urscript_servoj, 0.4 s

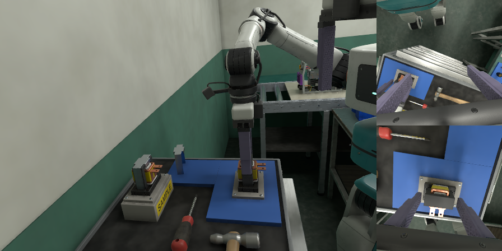R joints 128 23 -124 92 -54 75 84, 470 -116 78, -1 1 -100, -50 -86 0, 82. L joints 151 22 -111 88 -36 99 -121, 362 91 288, 0 0 -100, 0 100 0, 128. Torso joints 379. Base. Camera 755 446 429, -22 -91 -35, -95 28 -12
servoj([2.2364, 0.3952, -2.1583, 1.6076, -0.9408, 1.3078, 1.4675]) # right
rq_move(92) # right
servoj([2.6268, 0.3759, -1.9434, 1.5288, -0.6207, 1.7233, -2.1060]) # left
rq_move(0) # left
set_torso([0.379])
set_base([0.000, 0.000, 0.0000])

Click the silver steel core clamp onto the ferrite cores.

servoj([2.2691, 0.4213, -2.1483, 1.4675, -0.9066, 1.4353, 1.3085]) # right
servoj([2.6247, 0.3734, -1.9441, 1.5273, -0.6214, 1.7220, -2.1063]) # left
set_base([0.000, 0.000, -0.0001])
